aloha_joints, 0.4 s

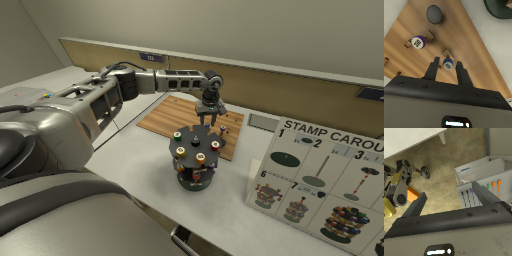R joints 105 33 65 109 72 101 34, 57 -572 282, 0 0 -100, 0 -100 0, 110. L joints 81 37 -91 79 -96 83 -95, 520 210 73, 0 0 -100, -68 73 0, 40. Torso joints 355. Base. Head 31 45. Camera 110 43 481, 61 37 -70, 52 -85 0
[1.418, 0.654, -1.585, 1.383, -1.670, 1.441, -1.658, 0.37, 1.832, 0.573, 1.137, 1.899, 1.265, 1.766, 0.592, 1.00, 0.355, 0.000, 0.000, 0.000, 0.549, 0.779]

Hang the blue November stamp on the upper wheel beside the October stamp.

[1.418, 0.653, -1.585, 1.383, -1.670, 1.441, -1.658, 0.00, 1.832, 0.573, 1.137, 1.899, 1.265, 1.766, 0.592, 1.00, 0.355, 0.000, 0.000, 0.000, 0.547, 0.779]
